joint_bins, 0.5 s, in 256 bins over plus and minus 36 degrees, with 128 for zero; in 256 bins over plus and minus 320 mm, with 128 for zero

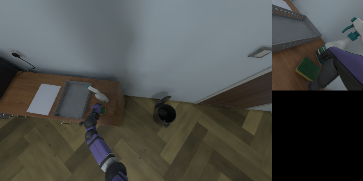R joints -54 9 69 28 -43 9, 367 350 817, 0 0 -100, 94 33 0, 80, tips 15 0 122, 21 95 122, 4 95 123, -12 96 120, -28 95 102. Torso joints 443. Base. Camera 255 6 1701, 36 4 -93, 12 -99 0

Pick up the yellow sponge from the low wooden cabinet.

132 153 57 109 171 149 219 128 128 128 128 128 128 128 128 128 128 128 128 128 128 128 128 128 128 128
